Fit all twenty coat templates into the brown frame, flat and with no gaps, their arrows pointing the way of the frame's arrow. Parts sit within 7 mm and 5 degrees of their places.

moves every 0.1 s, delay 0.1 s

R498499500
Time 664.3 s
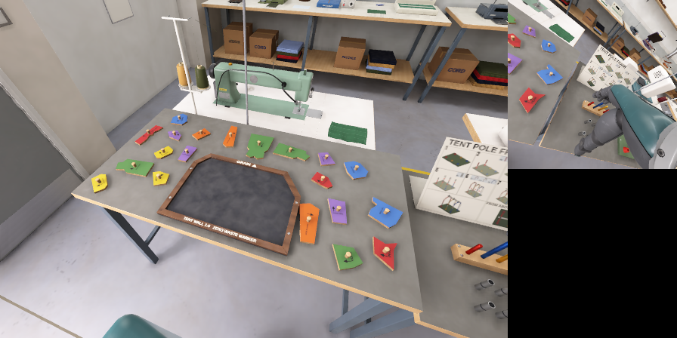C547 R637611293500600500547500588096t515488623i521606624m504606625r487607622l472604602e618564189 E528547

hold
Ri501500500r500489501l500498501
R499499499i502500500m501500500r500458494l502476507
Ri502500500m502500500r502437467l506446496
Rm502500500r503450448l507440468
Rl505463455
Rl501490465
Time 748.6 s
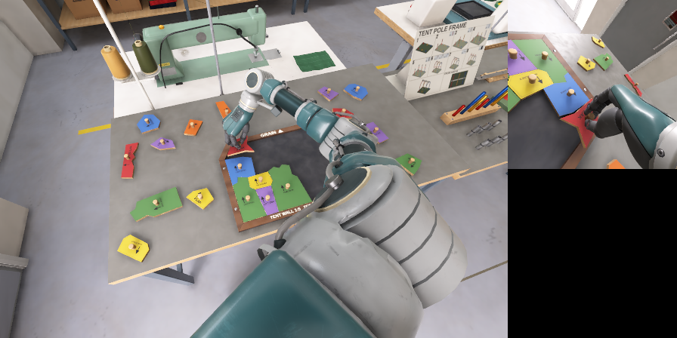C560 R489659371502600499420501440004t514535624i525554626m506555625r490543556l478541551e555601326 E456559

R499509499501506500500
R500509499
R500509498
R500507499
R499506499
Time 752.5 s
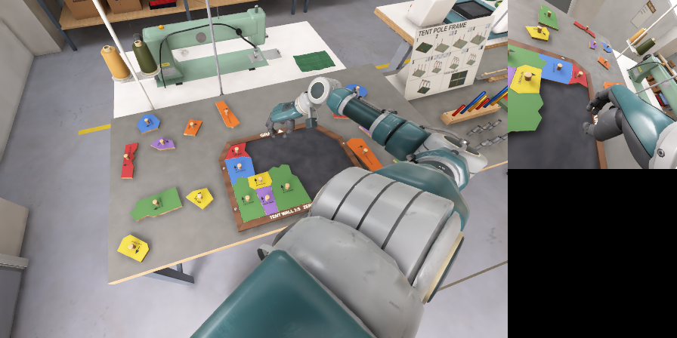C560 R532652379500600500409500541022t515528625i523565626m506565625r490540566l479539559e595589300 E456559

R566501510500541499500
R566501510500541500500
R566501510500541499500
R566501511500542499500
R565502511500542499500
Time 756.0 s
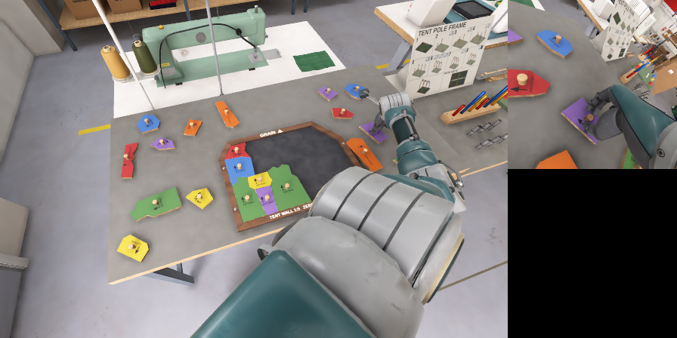C560 R622667395500600500572500570016t515531625i524562626m506562625r490540566l479539559e588601297 E456559

R499501499t500506500i500493500m500495500
Rt500506500i500493500m500495500
Rt500504500m500495500
Rt500500499i500499499
Rt500507498i499495498m500498499r500500499
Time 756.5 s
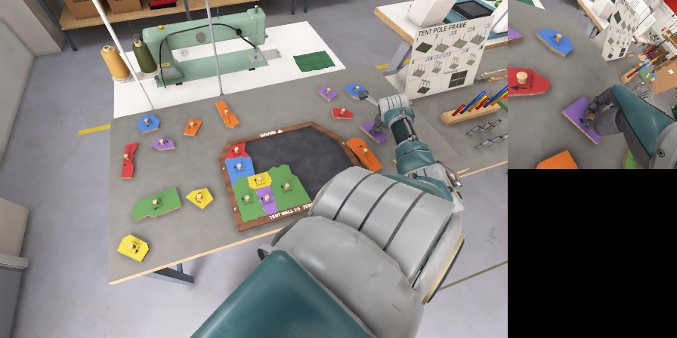C560 R622667395500600500572500570006t515535625i524555626m506557626r490540566l479539559e587601297 E456559

Rt501512496i499494497m500497497r500500498l500501498
Ri499494498m500498498r500500497l501500497
Rt501510497m500496498r500500497l501500497
R499497499r500500497l501500497
R499492499m500495498r500500497
R498485498r500500497l500500498
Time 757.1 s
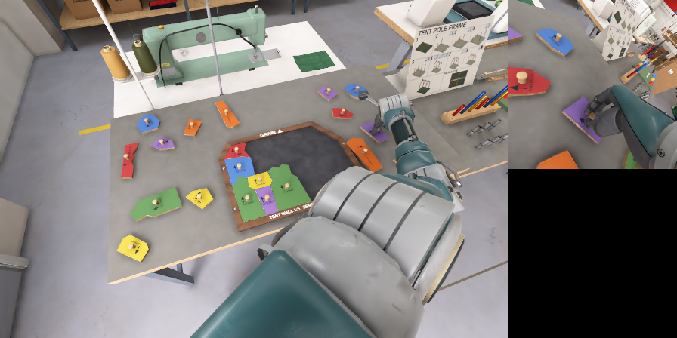C560 R622666395500600500572500570004t515537625i524554626m506557625r490540561l479539555e588601297 E456559

R497476497t502510497r500500497l500500498e509492497
R494471494l500500498e511491494
R486472488500501500500r500501498l500501498
R478478481499503500500t501511496i498494498m500495497
R470487474499504500500t502512496m500494497r500501499l500501499
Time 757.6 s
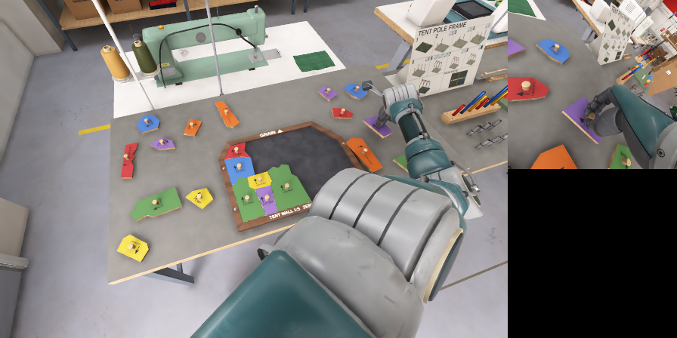C560 R617654391500600500573500568004t515537624i524554626m506557625r491540558l479540552e592599290 E456559

R463495469500504500500i498493498r499501499l500501499
R460499466500504500500
R460500466499504500500r499501499l500501499e496512475
R460500466499504501500e496510477
R459501466499504501500e494511478
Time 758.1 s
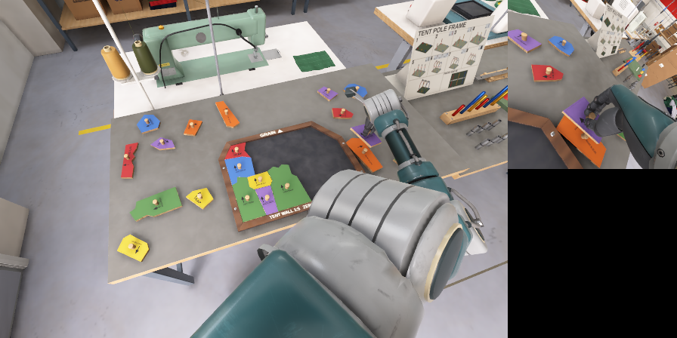C559 R599652376501600500577499563003t515537624i524554626m506557625r490541557l478542551e591606275 E456559

R459501466500504500500r500502499e491512480
R459501466499504500500e490512481
R459501466499504500500e490512483
R459501467499504500500e489512485
R460500467500504500500e488511485
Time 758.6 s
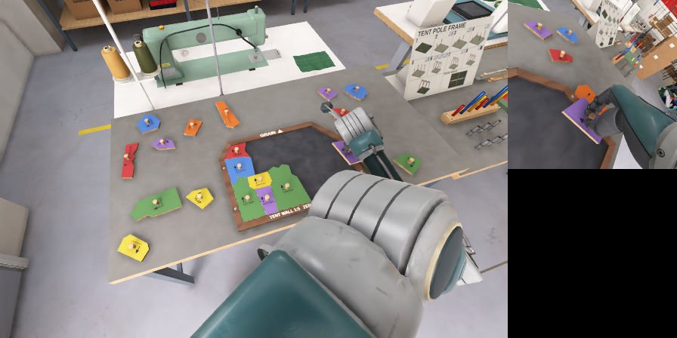C559 R579652359501600500582499557003t515537624i524554626m506557625r490543556l478542551e586612265 E456559

R459501467500504501500e487511486
R459503467499504501500e486512487
R460506468499503500500e484512488
R465509471499503500500e485511489
R471510476499503500500e487509490
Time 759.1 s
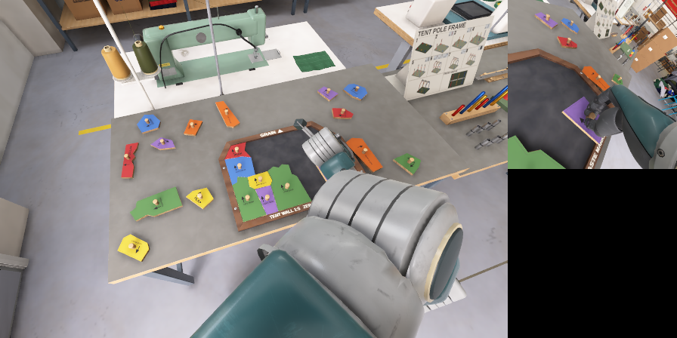C559 R557654341501600500586499551003t515537624i524554626m506557625r490543556l478542551e579618257 E456559

R480509484e490506493
R487508490500501501500e494504495
R494505495e497502498
hold
hold
